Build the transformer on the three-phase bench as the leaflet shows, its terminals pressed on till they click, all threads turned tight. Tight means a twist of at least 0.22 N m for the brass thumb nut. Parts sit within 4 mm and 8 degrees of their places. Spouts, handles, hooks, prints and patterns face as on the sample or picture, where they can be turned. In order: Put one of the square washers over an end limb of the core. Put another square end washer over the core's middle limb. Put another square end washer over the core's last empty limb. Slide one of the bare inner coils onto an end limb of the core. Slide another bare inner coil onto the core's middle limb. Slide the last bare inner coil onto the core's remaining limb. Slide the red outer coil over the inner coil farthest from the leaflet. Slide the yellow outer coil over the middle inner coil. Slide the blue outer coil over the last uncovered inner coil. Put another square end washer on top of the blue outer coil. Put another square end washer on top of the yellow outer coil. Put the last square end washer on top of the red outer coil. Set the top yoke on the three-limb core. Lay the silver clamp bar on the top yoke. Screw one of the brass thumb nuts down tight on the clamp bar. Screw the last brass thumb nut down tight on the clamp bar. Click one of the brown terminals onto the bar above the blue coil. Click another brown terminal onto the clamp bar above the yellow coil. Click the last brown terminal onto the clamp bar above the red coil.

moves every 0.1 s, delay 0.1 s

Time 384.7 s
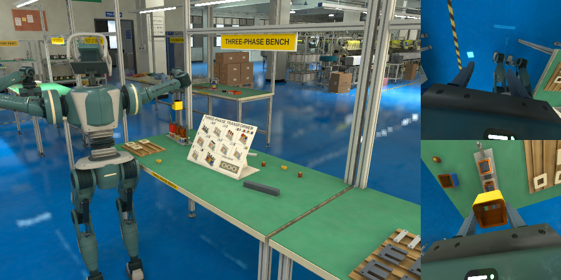C517 R441606810500600500416501446059e458553736 L241592709500600499586500551071e214561643

R502541497
R502530498
R502519498
R500509499
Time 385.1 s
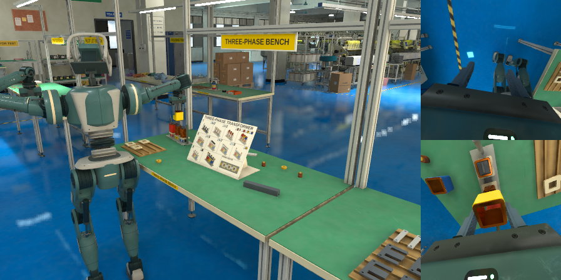C517 R442623809500600501416501446059e458554736 L241592709500600499586500551071e214561643

hold
hold
hold
hold
hold
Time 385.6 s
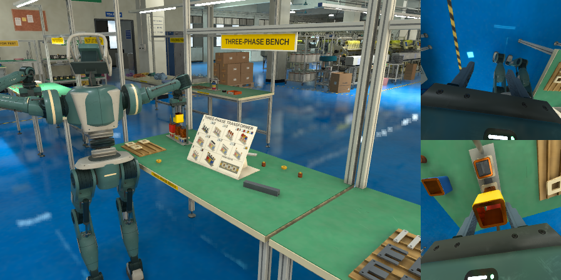C517 R442626809500600501416501446059e458555736 L241592709500600499586500551071e214561643

R500497499
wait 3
R499500500
R499502499
R499505499
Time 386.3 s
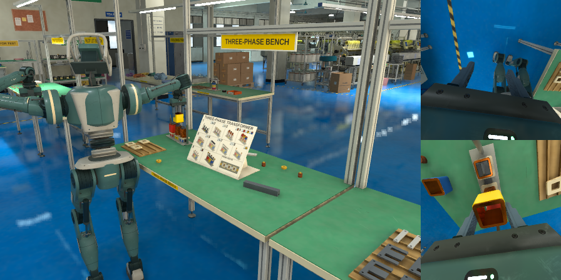C517 R442626809500600501416501446059e458555736 L241592709500600499586500551071e214561643

R500508499500500499500
R500514500
R500521500
R500528500
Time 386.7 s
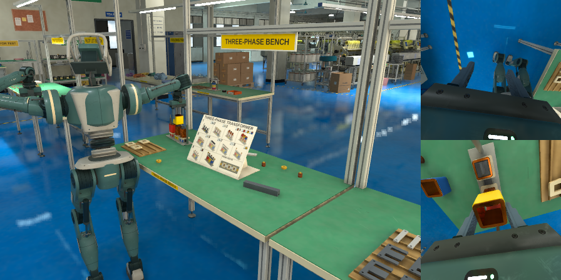C517 R441630809501600501416501446059e458555737 L241592709500600499586500551071e214561643

R500532500
R500531500
R501527500
R500518500
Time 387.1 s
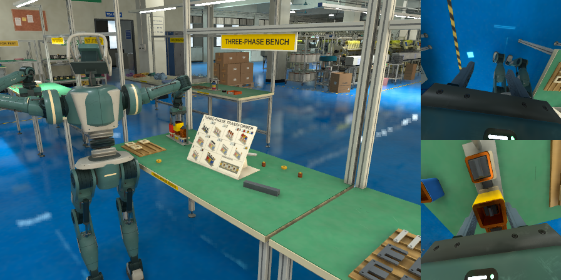C517 R441644809501600501416501446059e458558741 L241592709500600499586500551071e214561643

R500509500
R500502500
R500499499
hold
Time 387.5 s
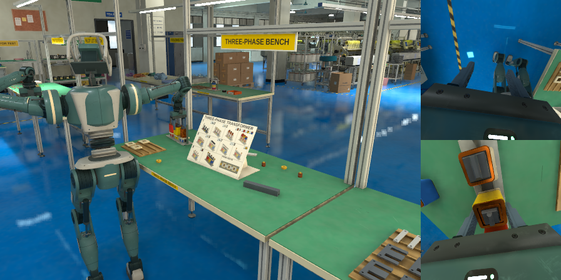C517 R442649809501600501416501446059e457559743 L241592709500600499586500551071e214561643

hold
R500500500500500500512
hold
hold
hold
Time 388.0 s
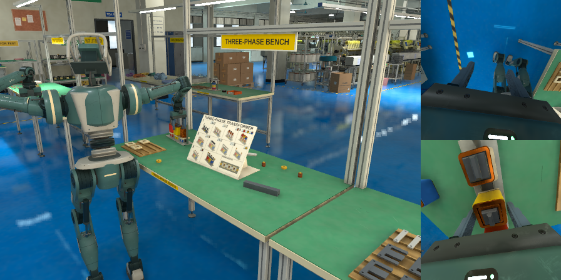C517 R442649809501600501416501446071e457559743 L241592708500600499586500551071e214561643

R500499500
R500492499
R501483500
R508472502500501500500
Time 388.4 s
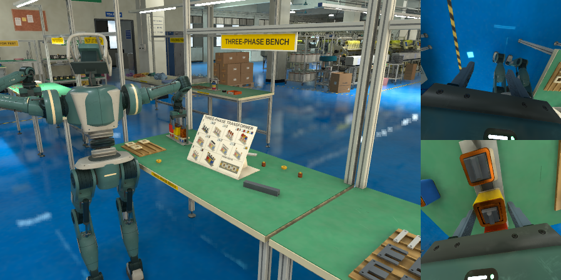C517 R442647808501600501416501446071e457559743 L241592709500600499586500551071e214561643

R517467504499501500506e502496491
R530474507499502500500e502499493
R540488510500503500500e501503500
R547502511500504500500e500507506
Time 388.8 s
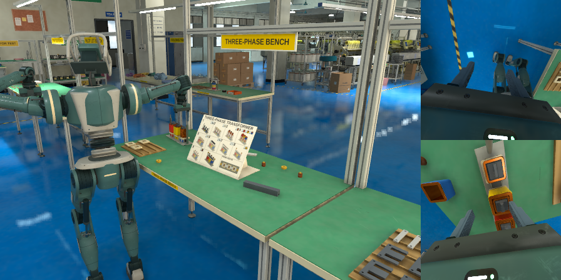C517 R451636811501600500415501448077e458557739 L241592708500600499586500551071e214561643

R549512512500504500500e499512513
R549518512500504500500e498516516
R548520512500504499500e497521520
R547521512500504499500e494522523
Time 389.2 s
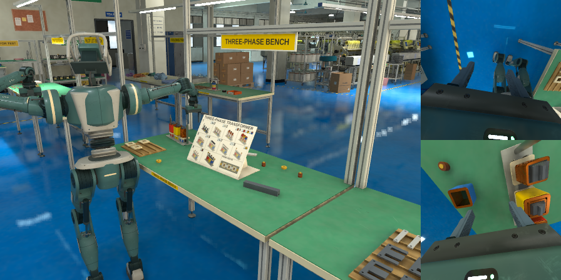C517 R471641815501600499412500453077e458562744 L241592709500600499586500551071e214561643

R545519511500504499500e492525524
R535515508e492522522
R523510506501502499500
R512505503
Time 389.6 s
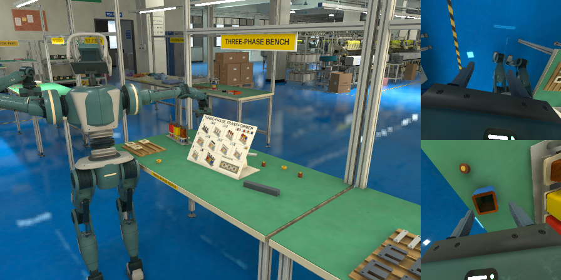C517 R487648819501600499410500457077e455572753 L241592709500600499586500551071e214561643

hold
hold
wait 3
R500501501
hold
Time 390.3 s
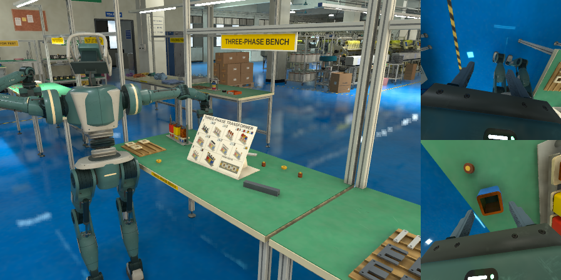C517 R489649819502600500409501458077e454573755 L241592708500600499586500551071e214561643

hold
hold
R500507500499500500500
R500515500
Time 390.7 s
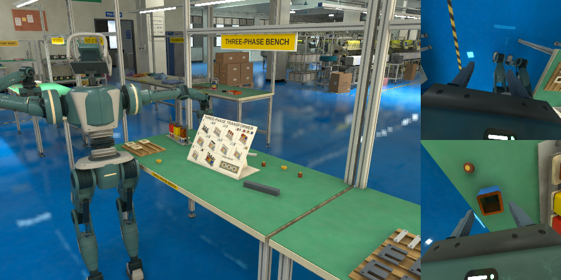C517 R489649819502600500409501458077e454574756 L241592708500600499586500551071e214561643

R500522500
R501524500
R501519500
R500512500
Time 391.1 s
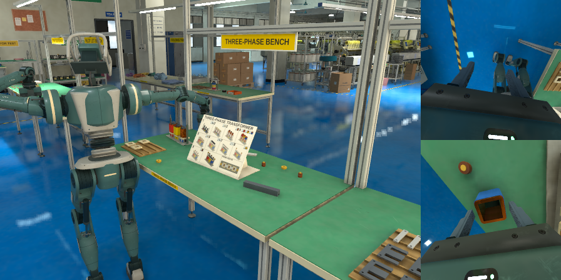C517 R489658819502600498409501458077e452577759 L241592708500600499586500551071e214561643

R500505500
hold
R500500500
R500500500500500500476
